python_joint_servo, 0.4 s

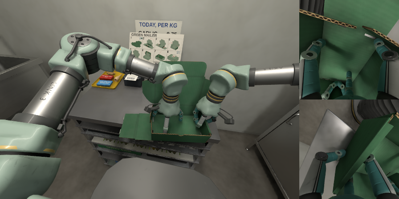R joints 117 32 -126 107 -86 72 123, 464 -146 869, -7 10 -99, -12 99 11, 3, tips 0 -18 144, 6 2 144, -4 2 145. L joints 108 13 -108 105 -101 86 120, 436 3 875, 0 0 -100, 52 85 0, 133, tips 0 76 148, 63 -36 149, -64 -37 149. Torso joints 259. Base. Head 11 41. Camera 109 16 1302, 73 15 -66, 20 -98 0
right.servo_j([2.041, 0.550, -2.193, 1.859, -1.493, 1.263, 2.154])
right.gripper.move(0.003)
right.move_thumb(0.000, -0.018, 0.144)
right.move_index(0.006, 0.002, 0.144)
right.move_middle(-0.004, 0.002, 0.145)
left.servo_j([1.886, 0.224, -1.881, 1.825, -1.762, 1.508, 2.099])
left.gripper.move(0.133)
left.move_thumb(0.000, 0.076, 0.148)
left.move_index(0.063, -0.036, 0.149)
left.move_middle(-0.064, -0.037, 0.149)
torso.move(0.259)
base.move(0.000, 0.000, 0.000)
head.move(0.200, 0.722)

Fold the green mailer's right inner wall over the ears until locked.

right.servo_j([2.063, 0.473, -2.228, 1.865, -1.543, 1.296, 2.216])
right.gripper.move(0.009)
right.move_thumb(0.000, -0.006, 0.138)
right.move_index(-0.012, -0.007, 0.131)
right.move_middle(0.014, -0.008, 0.131)
left.servo_j([2.039, 0.222, -1.771, 1.908, -1.663, 1.563, 2.156])
left.gripper.move(0.142)
left.move_thumb(0.000, 0.083, 0.146)
left.move_index(0.074, -0.043, 0.145)
left.move_middle(-0.072, -0.041, 0.146)
torso.move(0.261)
